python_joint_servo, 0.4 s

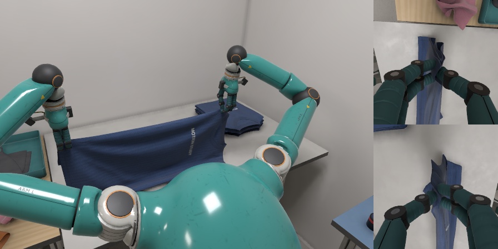R joints 138 93 -68 108 -69 107 47, 464 -296 1063, 19 1 -98, -98 -6 -19, 0, tips 0 -6 146, 12 10 146, -12 12 147. L joints 143 100 -71 114 -65 109 54, 419 324 1065, 17 1 -98, 98 7 17, 0, tips 0 8 145, 12 -7 146, -12 -6 146. Torso joints 334. Base. Camera -372 286 1531, 79 -39 -48, -43 -90 3
right.servo_j([2.414, 1.615, -1.193, 1.880, -1.197, 1.861, 0.823])
right.gripper.move(0.000)
right.move_thumb(0.000, -0.006, 0.146)
right.move_index(0.012, 0.010, 0.146)
right.move_middle(-0.012, 0.012, 0.147)
left.servo_j([2.500, 1.750, -1.246, 1.982, -1.130, 1.904, 0.943])
left.gripper.move(0.000)
left.move_thumb(0.000, 0.008, 0.145)
left.move_index(0.012, -0.007, 0.146)
left.move_middle(-0.012, -0.006, 0.146)
torso.move(0.334)
base.move(0.000, 0.000, 0.000)

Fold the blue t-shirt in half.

right.servo_j([2.463, 1.702, -1.125, 1.994, -1.128, 1.898, 0.887])
right.move_thumb(0.000, 0.026, 0.124)
right.move_index(0.012, -0.014, 0.134)
right.move_middle(-0.012, -0.014, 0.134)
left.servo_j([2.562, 1.808, -1.167, 2.081, -1.053, 1.963, 1.026])
left.move_thumb(0.000, -0.022, 0.125)
left.move_index(0.012, 0.017, 0.133)
left.move_middle(-0.012, 0.018, 0.133)
